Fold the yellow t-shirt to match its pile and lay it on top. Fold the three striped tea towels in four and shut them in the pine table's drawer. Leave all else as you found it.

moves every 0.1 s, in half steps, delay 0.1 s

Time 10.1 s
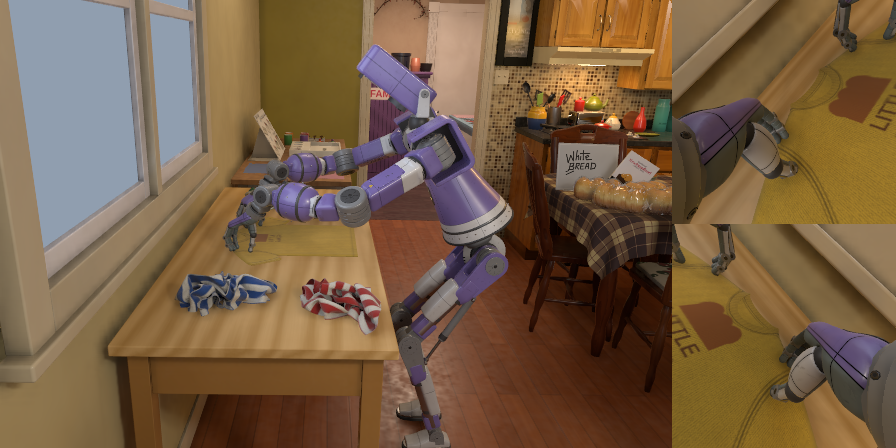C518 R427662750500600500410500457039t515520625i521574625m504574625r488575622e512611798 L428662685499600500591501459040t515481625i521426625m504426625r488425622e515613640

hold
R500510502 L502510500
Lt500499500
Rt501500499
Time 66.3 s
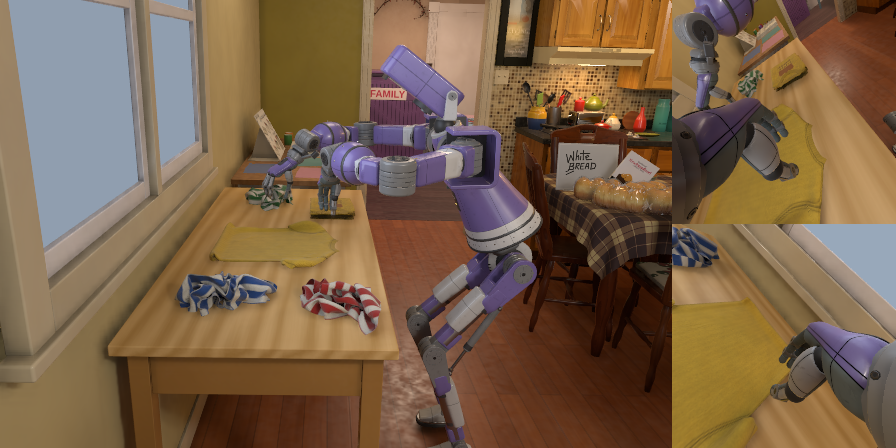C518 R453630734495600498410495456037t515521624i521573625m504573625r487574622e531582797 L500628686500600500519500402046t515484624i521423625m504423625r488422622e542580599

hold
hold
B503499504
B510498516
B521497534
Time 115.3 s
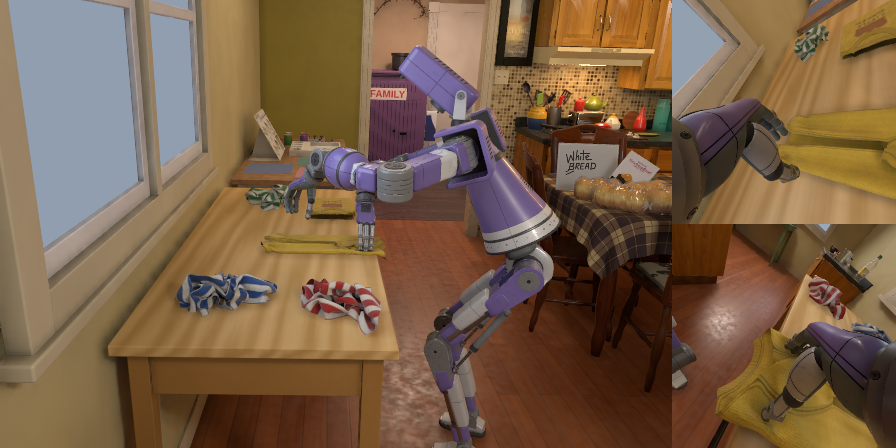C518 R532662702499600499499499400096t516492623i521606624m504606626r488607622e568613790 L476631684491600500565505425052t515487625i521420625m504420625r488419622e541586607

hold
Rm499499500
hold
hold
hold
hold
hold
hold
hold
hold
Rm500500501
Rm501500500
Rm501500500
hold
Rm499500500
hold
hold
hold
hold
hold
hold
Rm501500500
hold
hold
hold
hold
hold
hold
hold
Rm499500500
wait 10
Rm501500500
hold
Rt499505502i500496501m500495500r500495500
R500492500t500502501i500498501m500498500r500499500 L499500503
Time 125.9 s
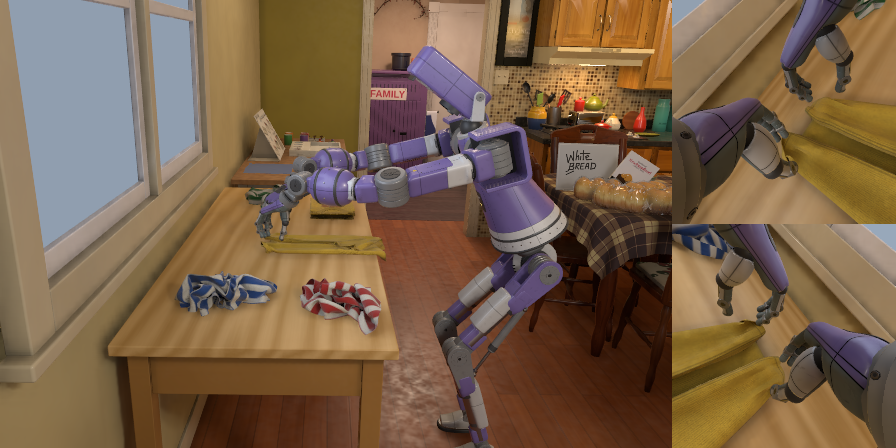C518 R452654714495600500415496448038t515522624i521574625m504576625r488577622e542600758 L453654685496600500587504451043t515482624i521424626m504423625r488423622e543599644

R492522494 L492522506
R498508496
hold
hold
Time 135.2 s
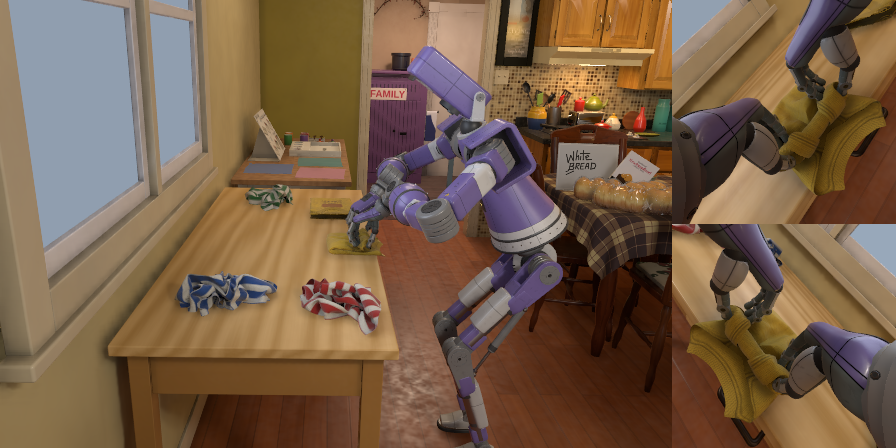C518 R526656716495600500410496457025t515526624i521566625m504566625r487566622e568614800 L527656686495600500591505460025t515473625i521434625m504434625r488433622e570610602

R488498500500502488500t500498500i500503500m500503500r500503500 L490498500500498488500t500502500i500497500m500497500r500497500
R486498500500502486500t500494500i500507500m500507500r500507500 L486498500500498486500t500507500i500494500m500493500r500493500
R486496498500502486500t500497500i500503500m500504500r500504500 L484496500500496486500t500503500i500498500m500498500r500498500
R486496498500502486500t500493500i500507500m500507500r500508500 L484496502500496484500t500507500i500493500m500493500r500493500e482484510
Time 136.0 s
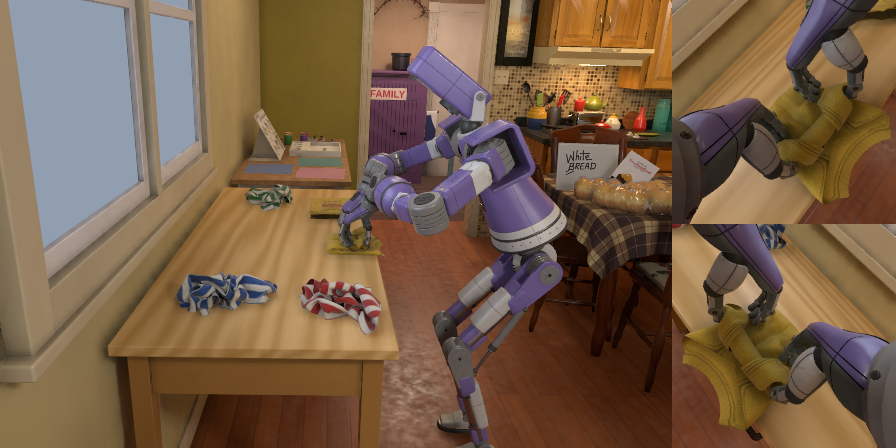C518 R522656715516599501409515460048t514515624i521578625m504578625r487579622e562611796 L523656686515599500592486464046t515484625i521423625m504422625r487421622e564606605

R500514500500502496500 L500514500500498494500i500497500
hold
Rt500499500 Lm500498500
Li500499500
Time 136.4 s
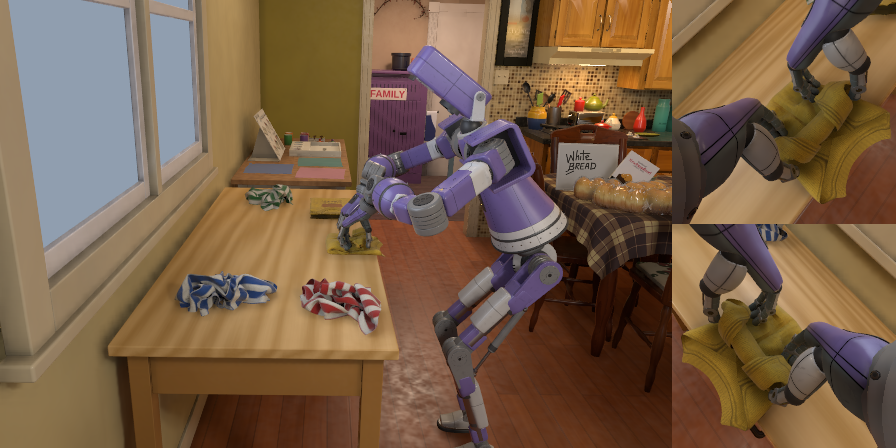C518 R522658715517599501409516461052t515513624i521580625m504580625r487581622e562612796 L523658686517599500592484464052t515486625i521420625m504420625r487420622e564607606

Lm500498501
Ri500501500 Li500499500
hold
Rm501501501 Li500499500
Lm500498500
hold
Ri500501501
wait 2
R500504498e496496500 L500504500
R502506498 L502508500
R508506498i500500499 L508508500500502500500
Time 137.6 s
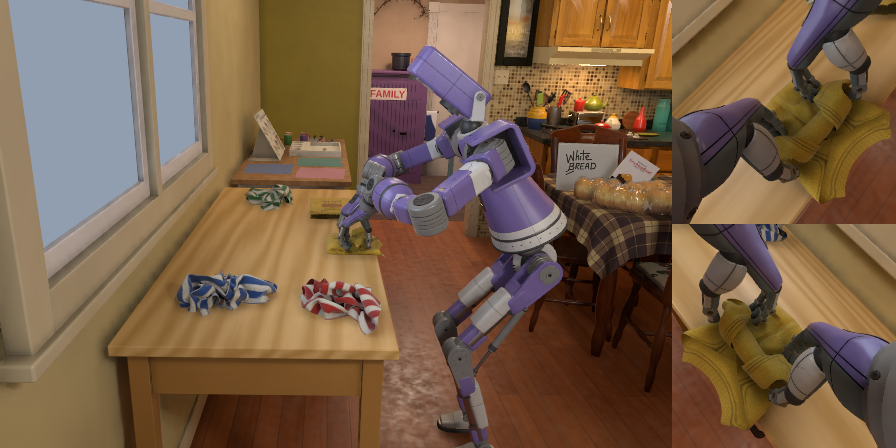C518 R522658715517599501409516461052t515513624i521581626m505581626r487581622e562612796 L523658686517599500592484465052t515486625i521419625m504420625r487420622e564607606

R514506498m499500499 L514506500
R518506500i501500499 L518506500
R520504500 L520506500
R520502500 L522506500m501499501
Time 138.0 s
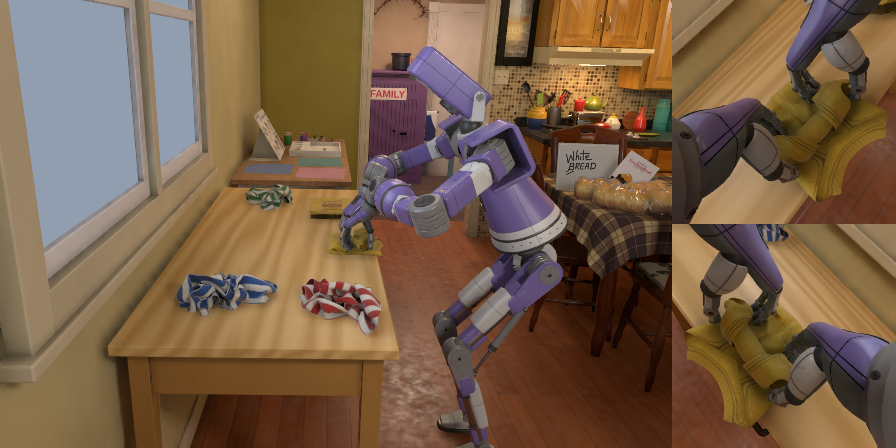C518 R525659715517599500409516461052t515513624i521581625m504581625r487581622e563612797 L525659686516599500592485464053t515486625i521419625m504419625r487420622e565608605

R520502500i500499500 L522504500i500501500m501500501
R514496500m500499501 L514498500498500498500
R506490500i500499501 L508492500
R500488500 L502490500
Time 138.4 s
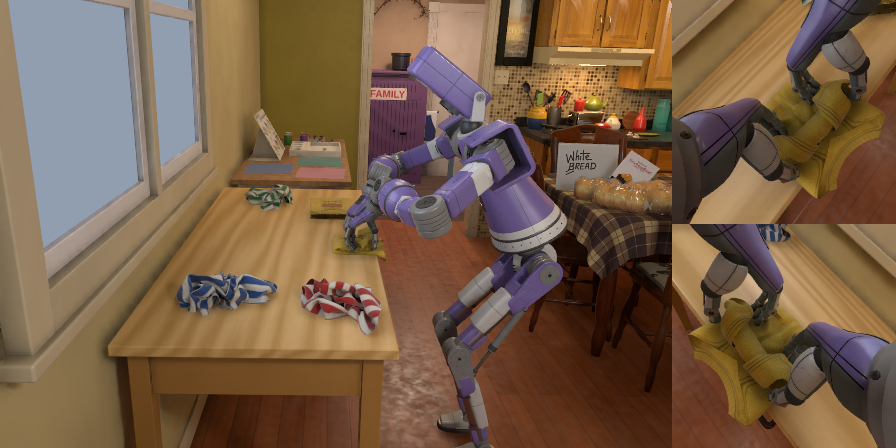C518 R528658715517599501409516461052t515513624i521580625m504581625r487581622e564612797 L528658686516599500592485464053t515487625i521419625m505418625r487420622e566608604

R500490500 L500490500m500501501
R500494500
Lm499501500
hold
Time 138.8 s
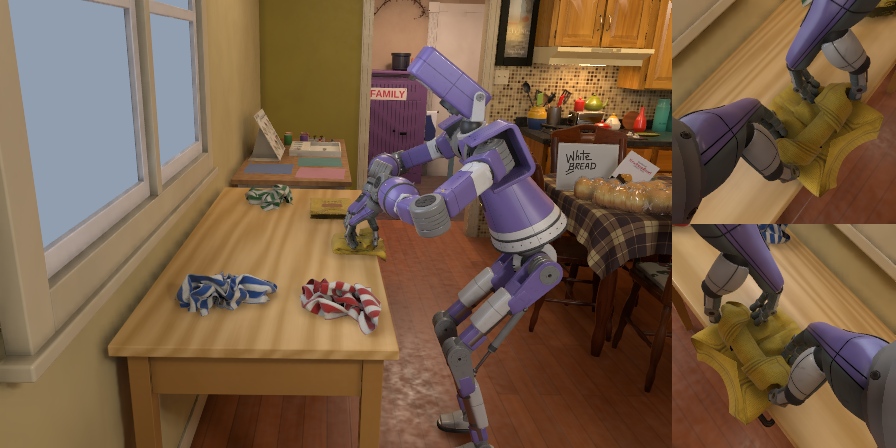C518 R528656715517598501409516461052t515513624i521580626m504580626r487581622e563612797 L529656686517599500592484464052t515487625i521420625m504419626r487420622e565607604

hold
Lm500500499
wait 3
B499500500
hold
B498500500
B498500500
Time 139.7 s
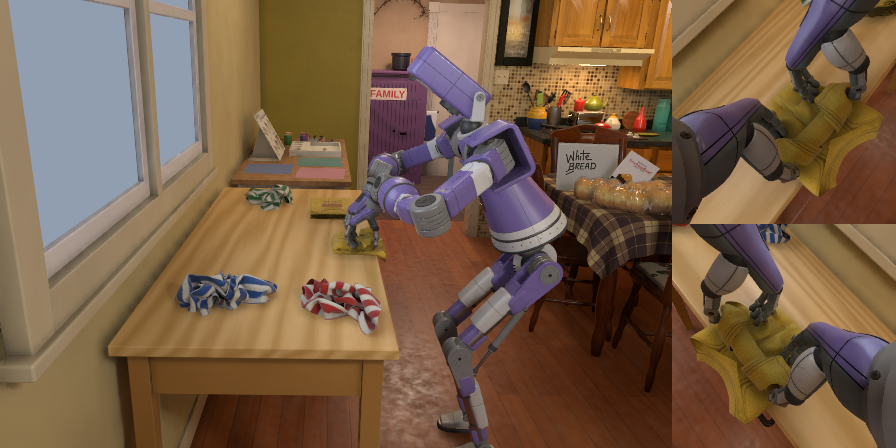C518 R529656715517599501409516461052t515513624i521580626m504580626r487581622e564612797 L529656686517599500592484464052t515487625i521420625m504419625r487420622e566607604

B497500500
B497500500
B497500500
B496500500
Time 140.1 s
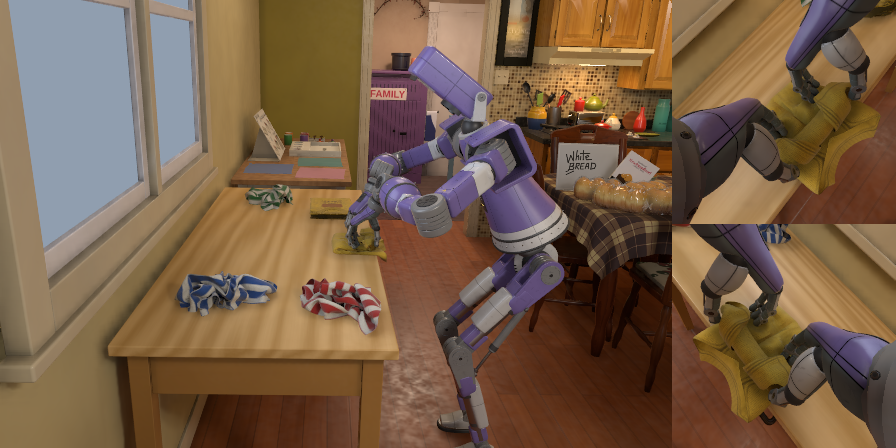C518 R530656715517598501409516461052t515513624i521580626m504580626r487581622e565612797 L530656686517599500592484464052t515487625i521420625m504419625r487420622e567607604

B496500500
B496500500
B496500500
B495500500
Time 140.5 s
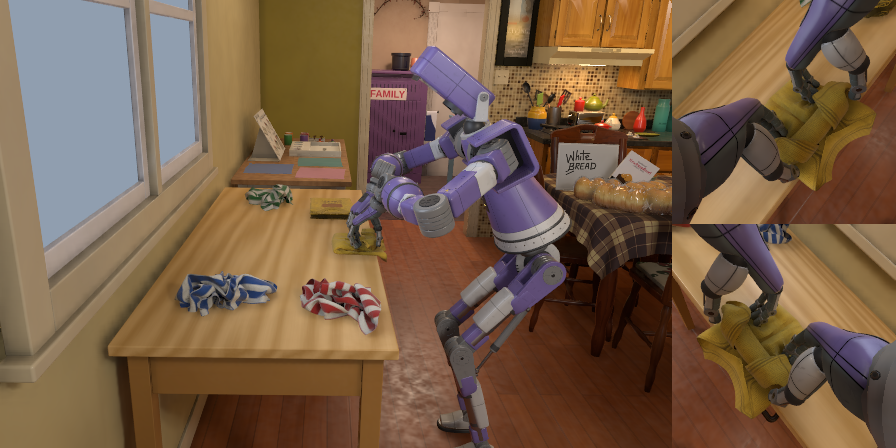C518 R531656715517599501409516461052t515513624i521580626m504580626r487581622e567612797 L532656686517599500592484464052t515487625i521420625m504419625r487420622e569607604

B495500500
L502500500 B494500500
B494500500
B494500500
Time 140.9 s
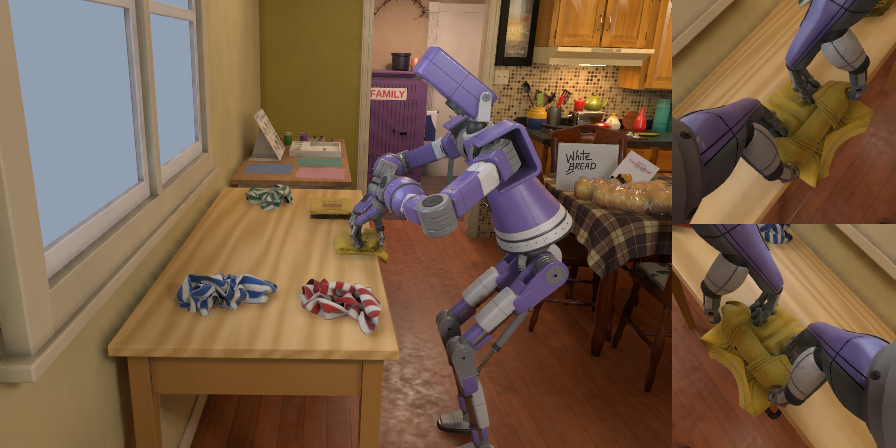C518 R533657715517598501409516461052t515513624i521580626m504580626r487581622e569612797 L534656686517599500592484464052t515487625i521420625m504419625r487420622e571608604

B495500500
B495500500
B494500500
B494500500
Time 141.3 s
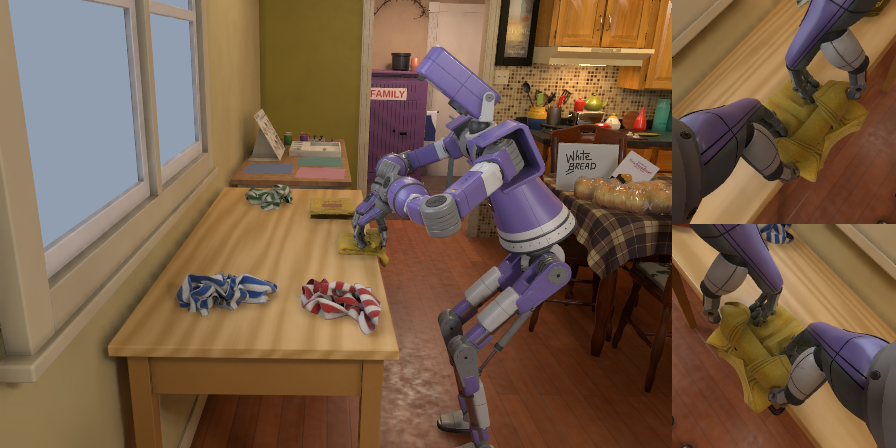C518 R536657715517598501409516461052t515513624i521580626m504580626r487581622e571612797 L536657686517599500592484464052t515487625i521420625m504419625r487420622e573608604

B494500500
B495500500
B495500500
B494500500
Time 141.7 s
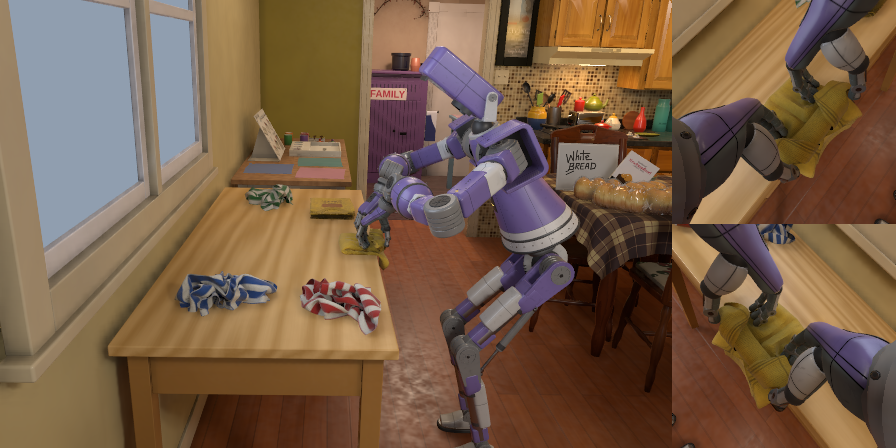C518 R538656715517598501409516461052t515513624i521580626m504580626r487581622e573612797 L538656686517599500592484464052t515487625i521420625m504419625r487420622e575608604

B494500500
B495500500
B495500500
B495500500
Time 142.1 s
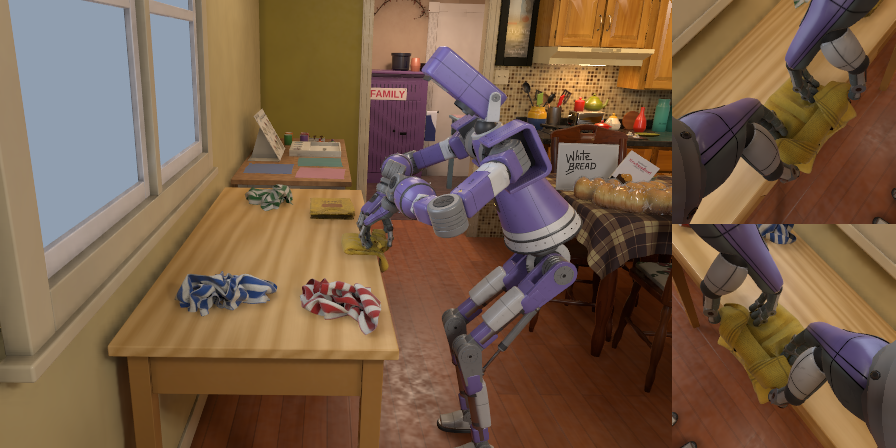C518 R540656715517599501409516461052t515513624i521580626m504580626r487581622e575612797 L541656686517599500592484464052t515487625i521420625m504419625r487420622e577608604

B496500500
B496500500
B496500500
B497500500
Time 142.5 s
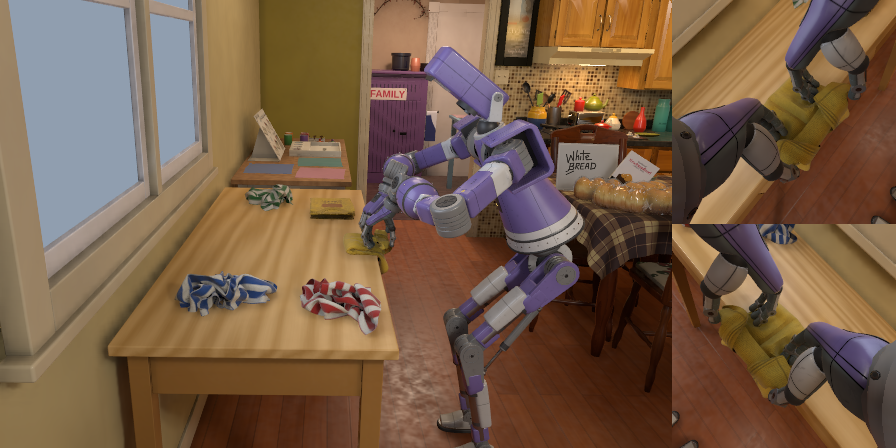C518 R542656715517599501409516461052t515513624i521580626m504580626r487581622e577612797 L542656686517599500592484464052t515487625i521420625m504419625r487420622e579608605

B497500500
B497500500
hold
B498500500
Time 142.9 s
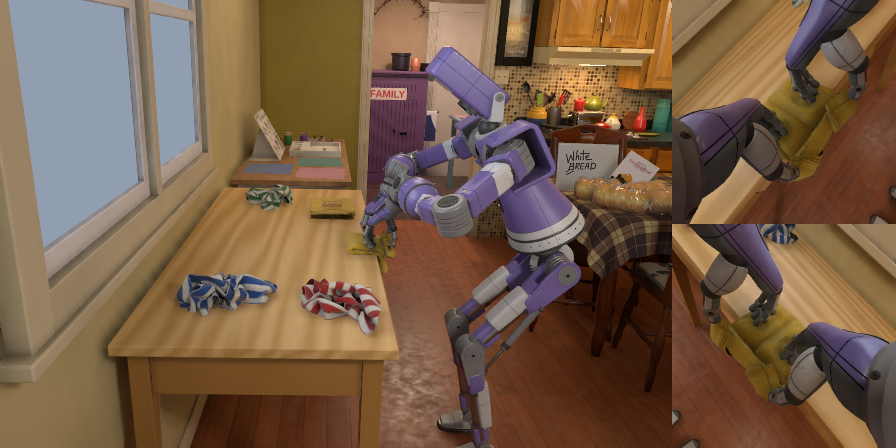C518 R543657715517598501409516461052t515513624i521580626m504580626r487581622e579612797 L544656686517599500592484464052t515487625i521420625m504419625r487420622e581608605

hold
hold
B499500500
hold
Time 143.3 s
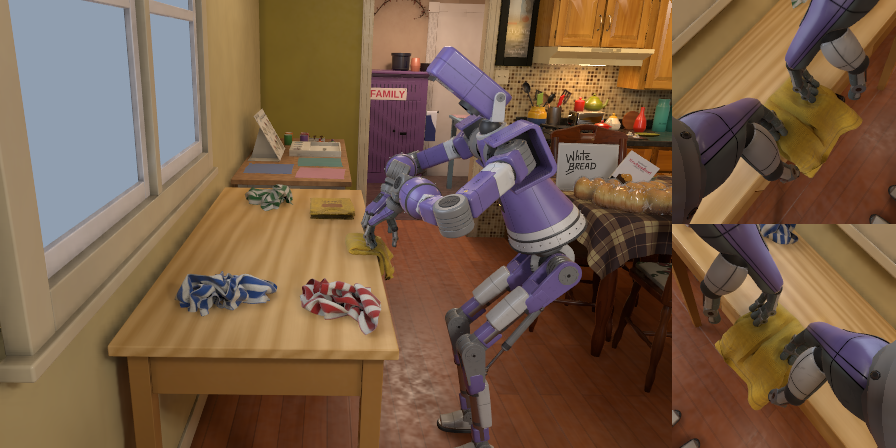C518 R544656715517599501409516461051t515513624i521580626m504580626r487581622e579612797 L544656686517599500592484464052t515487625i521420625m504419625r487420622e581608605

hold
hold
B499500500
hold
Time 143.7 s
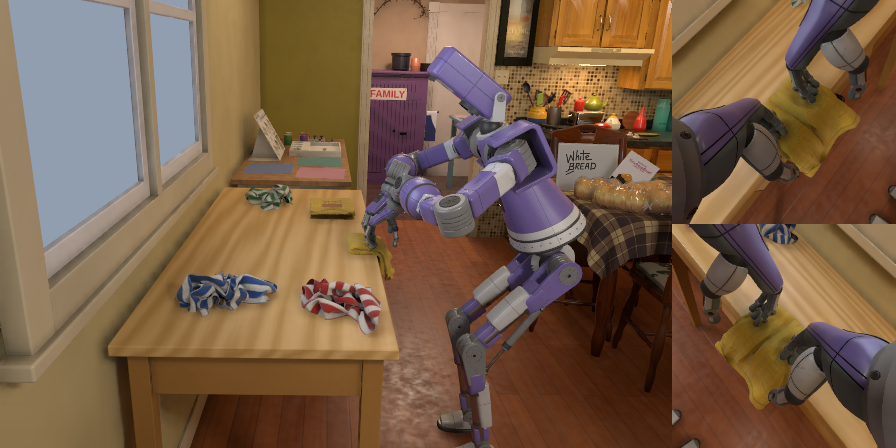C518 R544657715517598501409516461051t515513624i521580626m504580626r487581622e579612797 L544656686517599500592484464052t515487625i521420625m504419625r487420622e581608605

B498500500
B497500500
B497500500
B497500500
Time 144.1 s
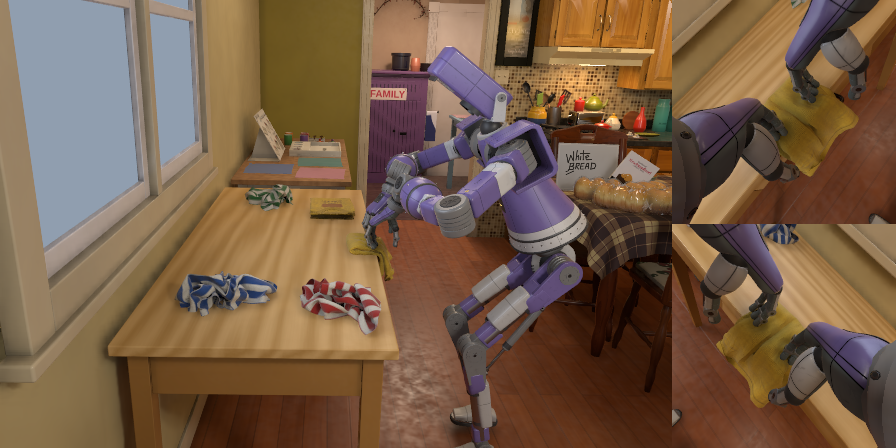C518 R545657715517598501409516461051t515513624i521580626m504580626r487581622e580612797 L545657686517599500592484464052t515487625i521420625m504419625r487420622e582608605

B496500500
B496500500
B496500500
B496500500
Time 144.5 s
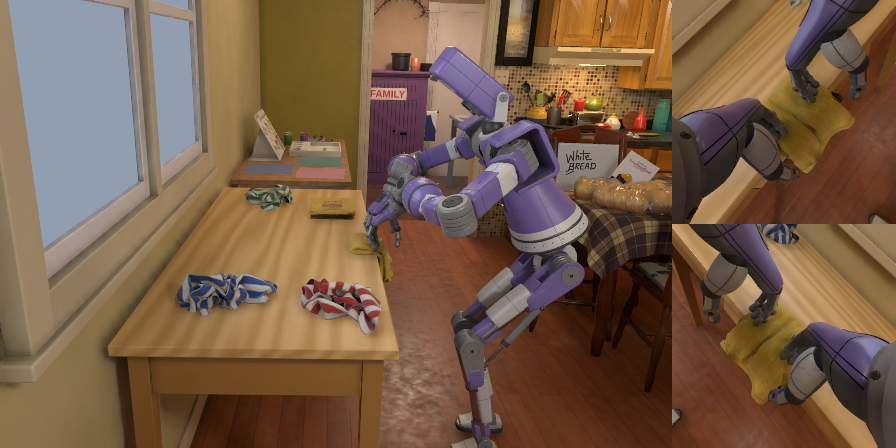C518 R547656715517598501409516461051t515513624i521580626m504580626r487581622e582612797 L547656686517599500592484464052t515487625i521420625m504419625r487420622e584608605

B495500500
B495500500
B494500500
B494500500
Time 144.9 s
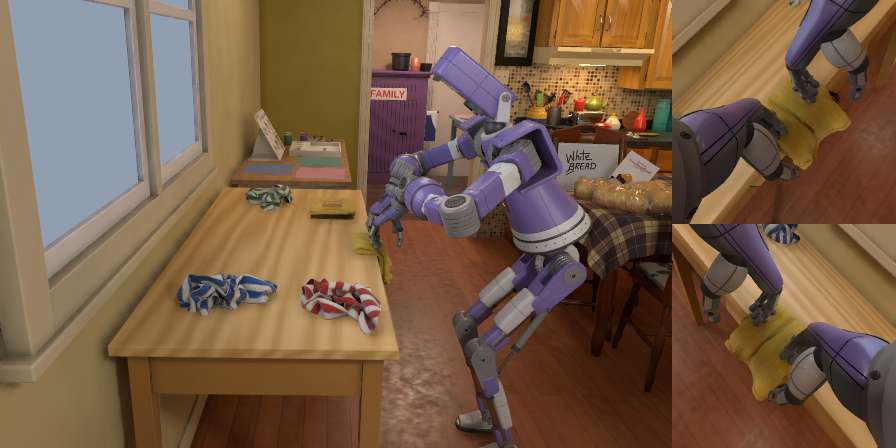C518 R549656715517598501409516461051t515513624i521580626m504580626r487581622e584612797 L549656686517599500592484464052t515487625i521420625m504419625r487420622e586608605

B494500500
B495500500
B495500500
B494500500
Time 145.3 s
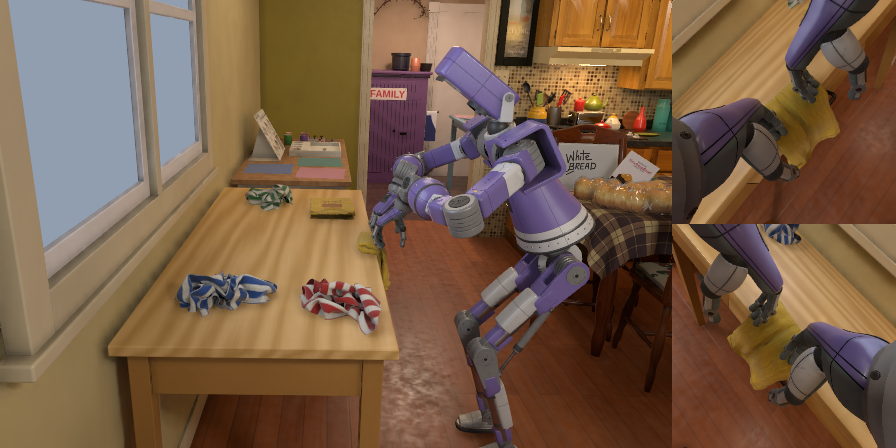C518 R551656715517598501409516461051t515513624i521580626m504580626r487581622e586612797 L551656686517599500592484464052t515487625i521420625m504419625r487420622e588608605

B494500500
B494500500
B495500500
B495500501
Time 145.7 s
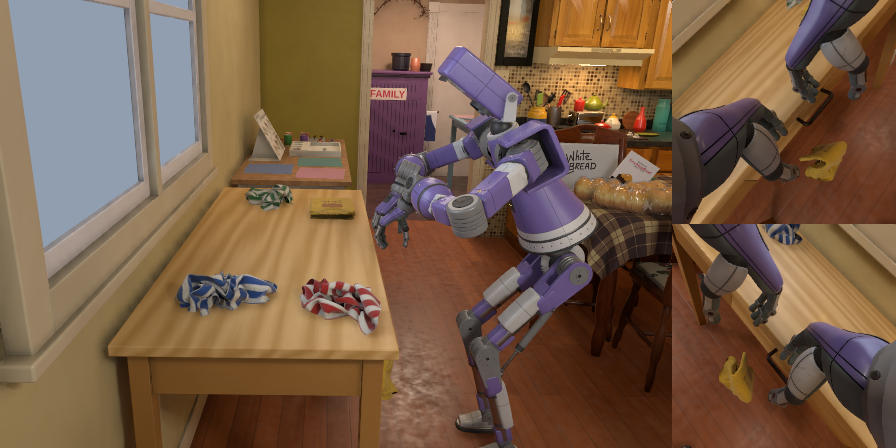C518 R553656715517598501409516461051t515513624i521580626m504580626r487581622e589612798 L554656686517599500592484464052t515487625i521420625m504419625r487420622e591608605

B495500501
B494500500
B495500499
B495500500
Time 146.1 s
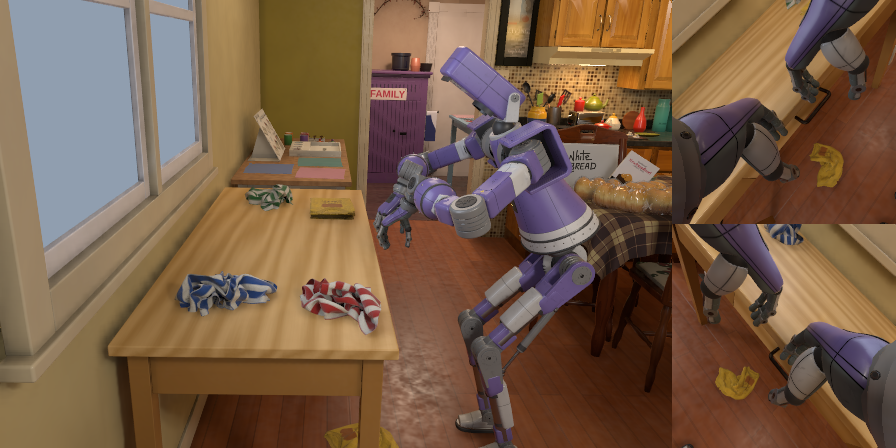C518 R555657715517598501409516461051t515513624i521580626m504580626r487581622e591612798 L556657686517599500592484464052t515487625i521420625m504419625r487420622e593608605

B496500500
B496500500
B496500500
B497500500
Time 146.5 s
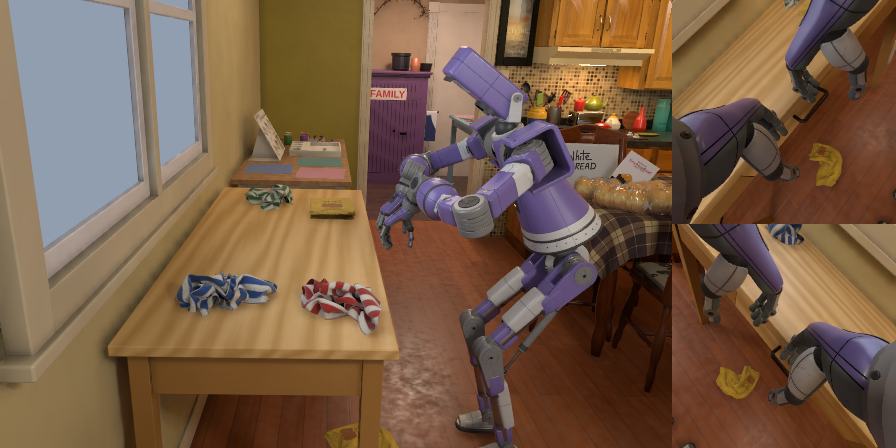C518 R557656715517598501409516461051t515513624i521580626m504580626r487581622e592612798 L558656686517599500592484464052t515487625i521420625m504419625r487420622e595608605

B497500500
hold
B498500500
B498500500
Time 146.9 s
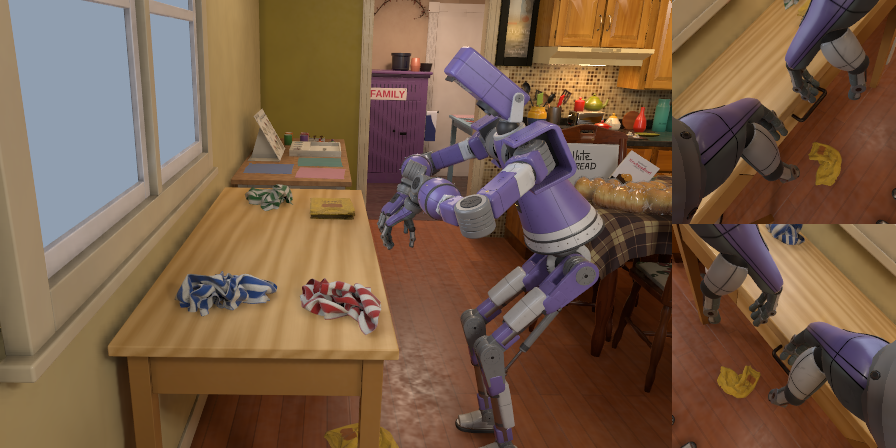C518 R558657715517598501409516461051t515513624i521580626m504580626r487581622e593612798 L559657686517599500592484464052t515487625i521420625m504419625r487420622e595608605

hold
hold
hold
hold
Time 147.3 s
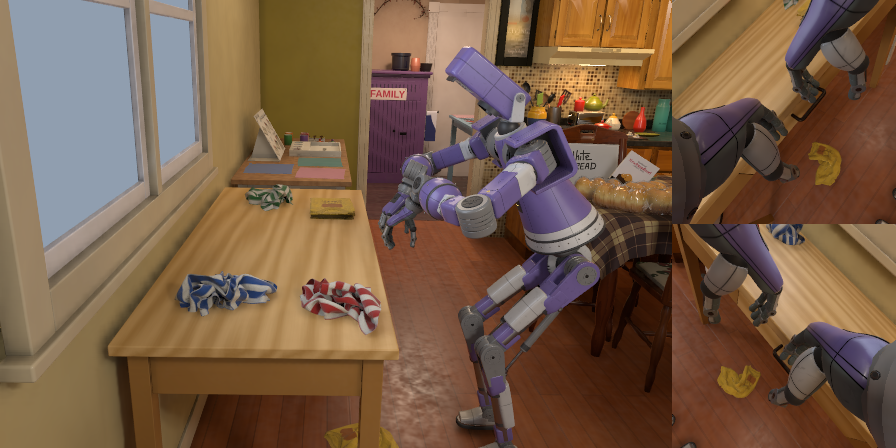C518 R559656715517598501409516461051t515513624i521580626m504580626r487581622e594612798 L559656686517599500592484464052t515487625i521420625m504419625r487420622e596608605

R500504500 L500504500
R502512500e506526496 L502512500e506528502
R502524500e508548494 L502524500e508552504
R502536500500500498500e508564492 L502534500e508566506
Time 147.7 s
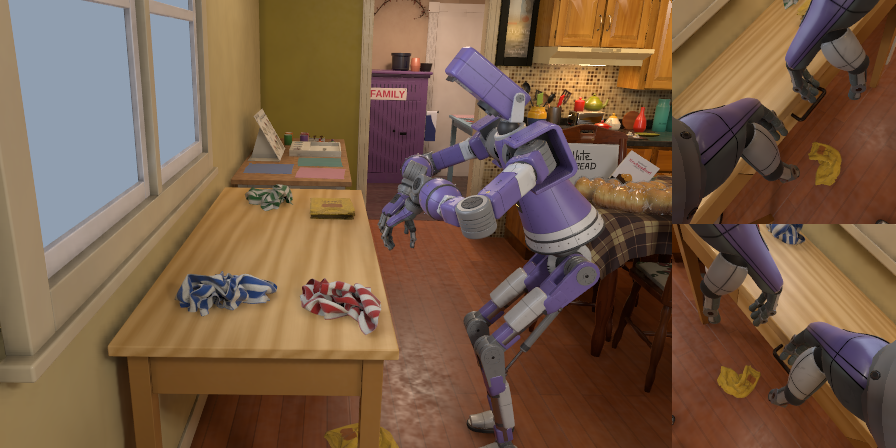C518 R559658715517598501409516461051t515513624i521580626m504580626r487581622e595617797 L559658686517598500592484464052t515487625i521420625m504419625r487420622e597613605

R500542500e508570492 L500542500500500500500e508572506
R500552500e510576492 L500552502e510578508
R500558500e512574492 L500558500e510578508
R500554500e510566494 L498552500500500500500e508568506
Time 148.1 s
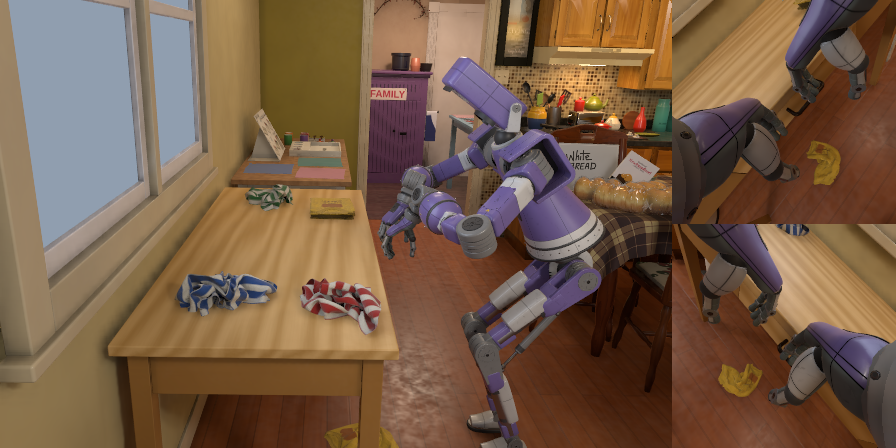C518 R559667716518598500410517461051t515513624i521580626m504580626r487581622e596628796 L560667686518598500592483464052t515487625i521420625m504419625r487420622e598624606

R500548500e506562494 L500548500e506562506
R500542498e504558494 L500544500e504558504
R500542498e502556494 L500542500e502556504
R500542500e502554496 L500542500e502556504
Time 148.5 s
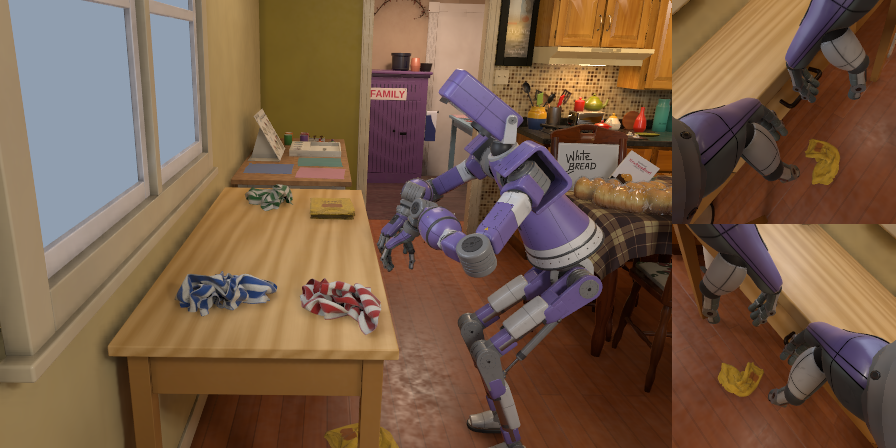C518 R559677715518598501410517461051t515513624i521580626m504580626r487581622e598641795 L559677686518598500592483464052t515487625i521420625m504419625r487420622e600638607

R500544502e502556496 L500544500e504558506
R500546500e504558496 L500546500e504560506
R498546500e504558494 L498544500e502558506
R500544500e502556494 L500544500e502556506
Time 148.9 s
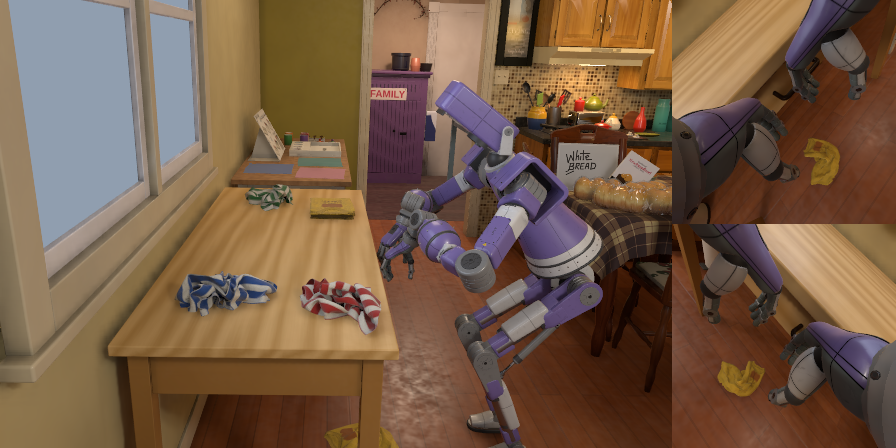C518 R559686715518598500410517461051t515513624i521580626m504580626r487581622e598653794 L559686686518598500592483464052t515487625i521420625m504419625r487420622e601650608

R500542500e502556494 L500544500e502558506
R500540500e500556494 L500542500e502558506
R500540500e500556494 L498540500e500558506
R500544500e500560494 L500544500e500562506
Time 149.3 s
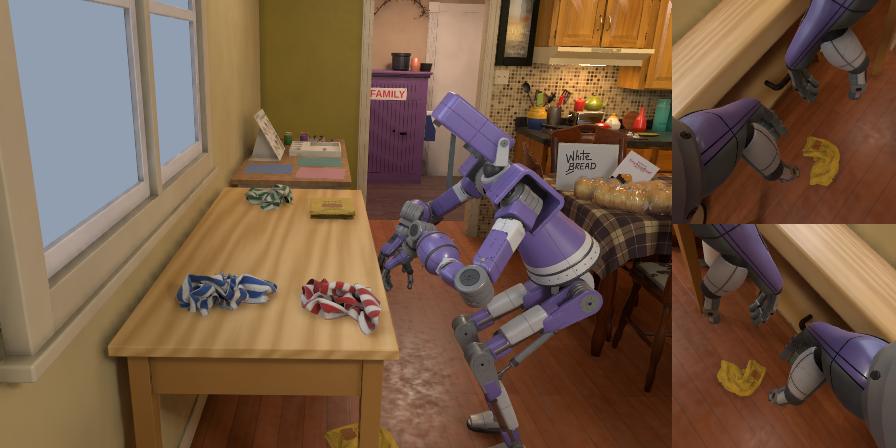C518 R559696715518598501410517461051t515513624i521580626m504580626r487581622e599667792 L559696686518598500592483464052t515487625i521420625m504419625r487420622e601664609

R498546500e502564492 L500544500e502564508
R498542500e502564490 L500542500e502564510
R500532500e498560490 L500532500e498562510
R500520500500500502500e498550488 L500520500500500502500e498552512
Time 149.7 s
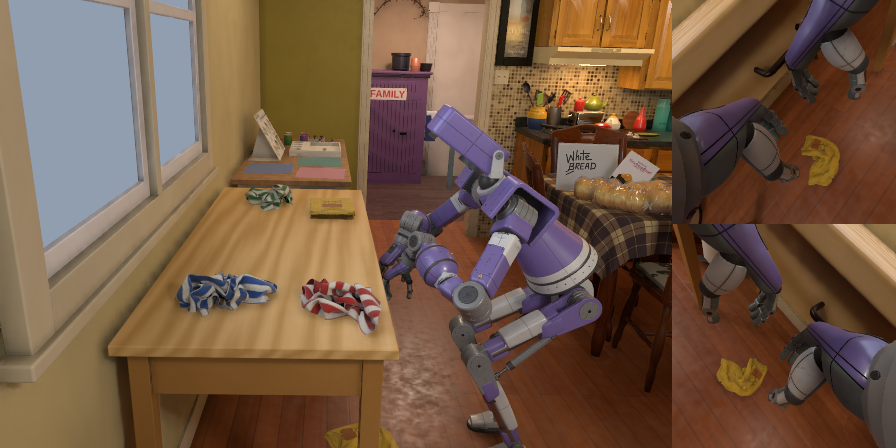C518 R559705716518598500410517461051t515513624i521580626m504580626r487581622e599680791 L559705686518598500592483464052t515487625i521420625m504419625r487420622e601677611

Re502532490 Le502534510
hold
R500500498
hold
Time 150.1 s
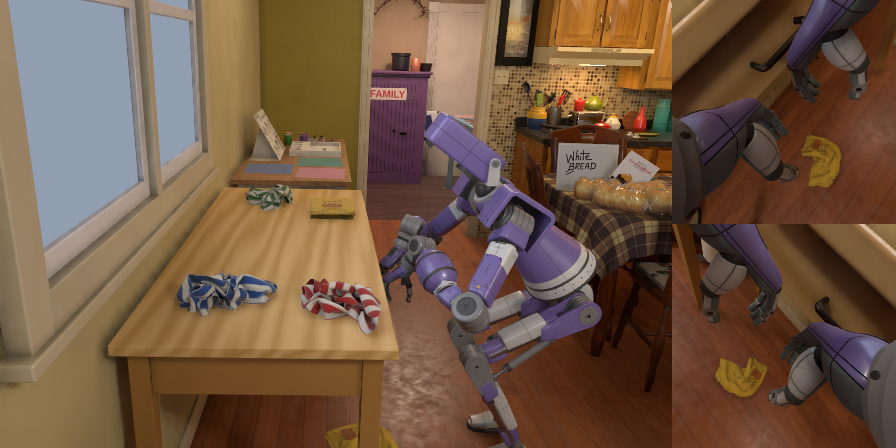C518 R559706716517599500409516461051t515513624i521580626m504580626r487581622e599684789 L559706686517599500592484464052t515487625i521420625m504419625r487420622e601682612

hold
hold
R500506500e504510496 L500508500e502510504
R500516500e506526492 L500518500e506528510
R500530500e506544490 L500530500e504546512
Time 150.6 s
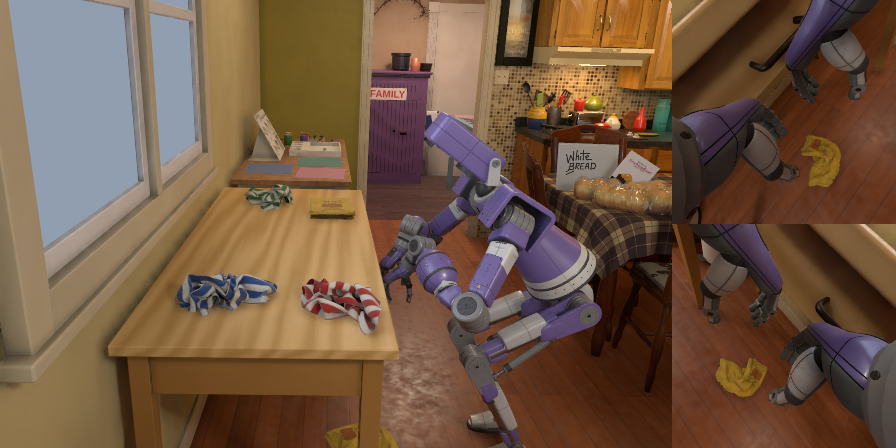C518 R559707715517599500409516461051t515513624i521580626m504580626r487581622e600686788 L559707686517599500592484464052t515487625i521420625m504419625r487420622e602684613

R500542500500500498500e502558490 L500540500500500498500e502558512
R500552500e504566490 L500552500e502566512
R500558500e506566492 L500558502e506568510
R500554500e502562494 L500554500e502564508
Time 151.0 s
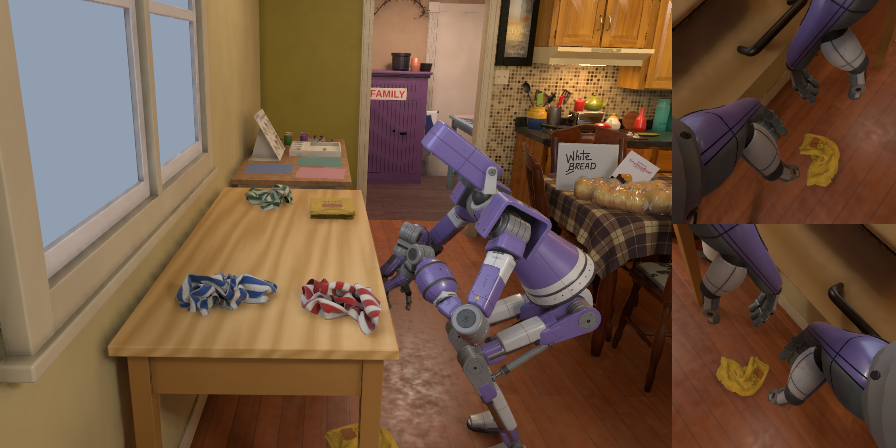C518 R559716715518598500410517461051t515513624i521580626m504580626r487581622e601699787 L559717686518598500592483464052t515487625i521420625m504419625r487420622e603697615

R500546500e496558492 L500546500e496560508
R500542500e494558492 L500544500e494560508
R500544500e496560492 L500544500e494560508
R500544500e496558492 L498544500e494558508
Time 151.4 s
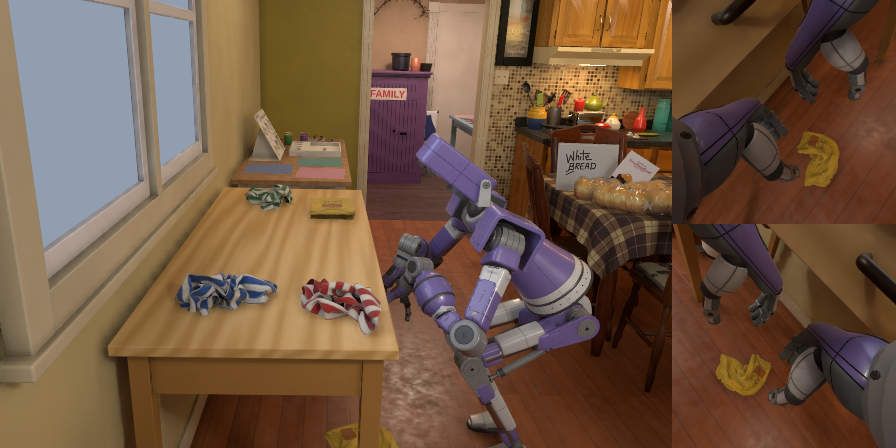C518 R559726715518598500409517461051t515513624i521580626m504580626r487581622e600711785 L559727686518598500592483464052t515487625i521420625m504419625r487420622e603709617

R500544500e496556494 L500544500e496558508
R500544500e496556494 L500544500e496556506
R498544500e496554494 L500542500e496554506
R500540500e498550494 L498540500e496550506
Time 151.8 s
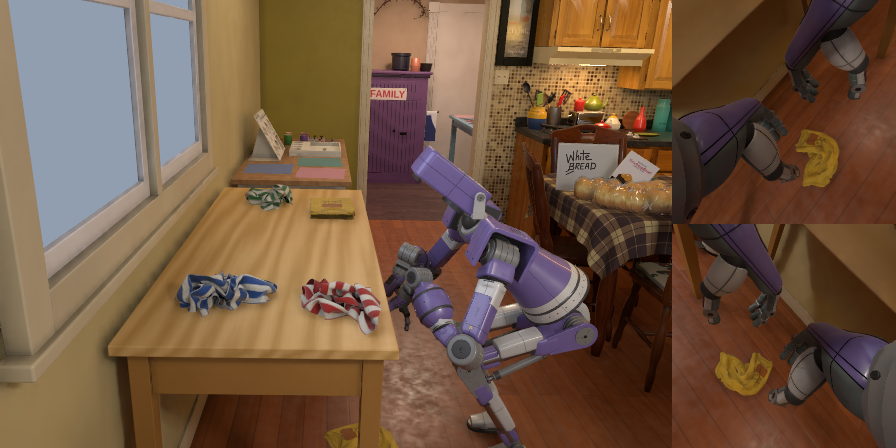C518 R559736715518598500409517461051t515513624i521580626m504580626r487581622e599723784 L559736686518598500592483464052t515487625i521420625m504419625r487420622e602721618

R500540500e498550494 L500540500e498550506
R500540500e500548494 L500540500e500550506
R500538500e502546494 L500538500e502546506
R500540500e506544494 L500540500500500502500e506544506
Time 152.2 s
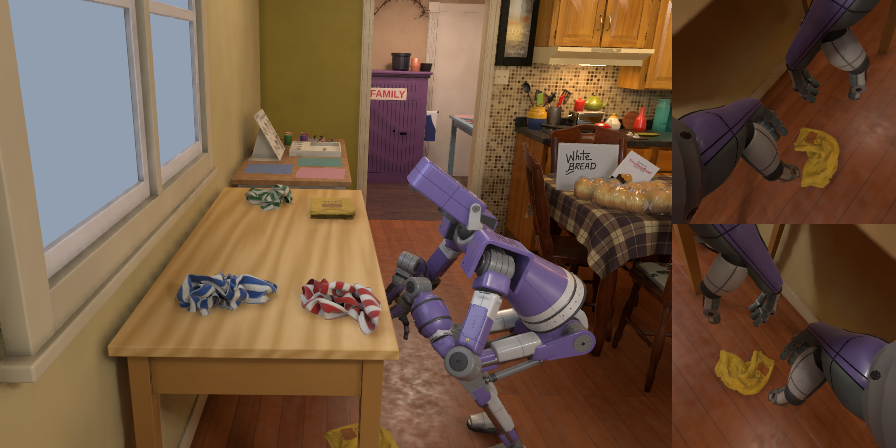C518 R558744715518598500409517461051t515513624i521580626m504580626r487581622e600732783 L559744686518598500592483464052t515487625i521420625m504419625r487420622e602731619

R500540500500500502500e508542494 L500540500e510542506
R500536500e510538494 L502536500e510540508
R502528500e510532492 L502528500e508534510
R502518500e510522490 L500518500e510522510
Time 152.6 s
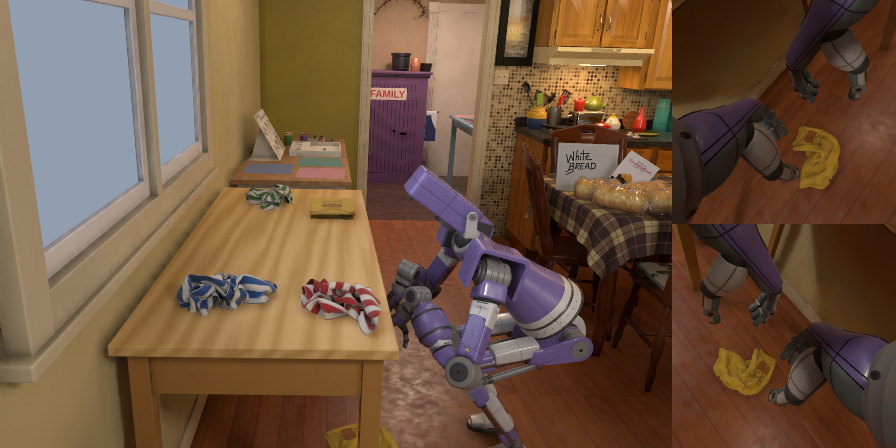C518 R558751715517599500409516461051t515513624i521580626m504580626r487581622e601739782 L559751686517599500592484464052t515487625i521420625m504419625r487420622e603737620

Re508510492 L500510500e508510508
R500504500
hold
L500500500
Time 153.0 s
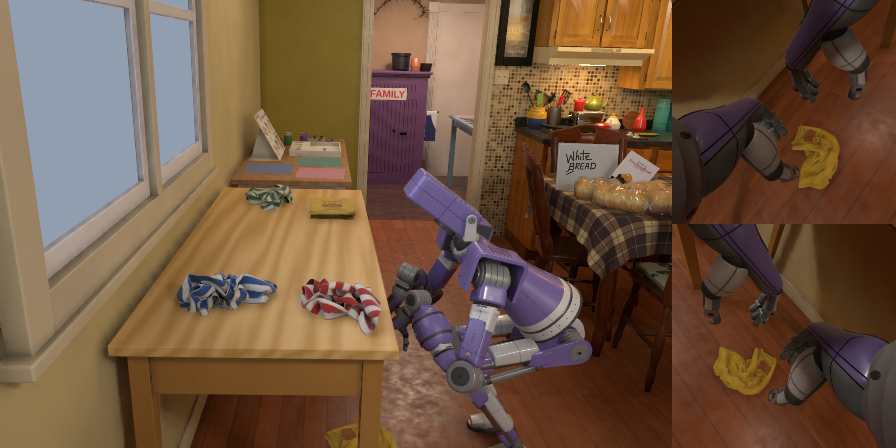C518 R559753715517599500409516461051t515513624i521580626m504580626r487581622e603742781 L559753686517599500592484464052t515487625i521420625m504419625r487420622e605740621

R500500500
B504500500
B515500501
B526500501
B529500501
